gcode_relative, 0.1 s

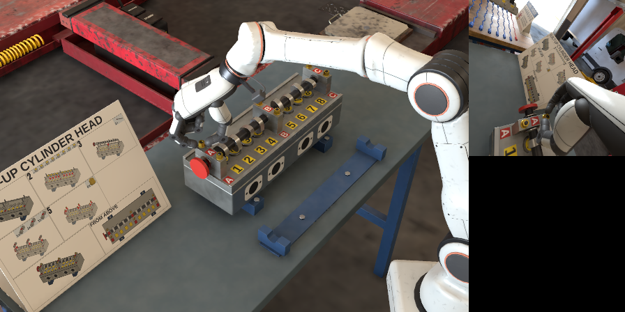R 633 -277 186, 0 0 -100, 98 20 0, 6, tips 26 45 155, 26 82 157, 9 63 99, -14 59 88, -31 58 79. Base. Camera 478 805 1178, 5 -73 -68, -100 -7 0

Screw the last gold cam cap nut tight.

G91 G1 X0.0 Y0.0 Z0.0 A0.0 B0.0 C0.0 S7.6
M100 (thumb) -4.6 0.5 -0.1
M100 (index) 4.7 -1.9 -0.1
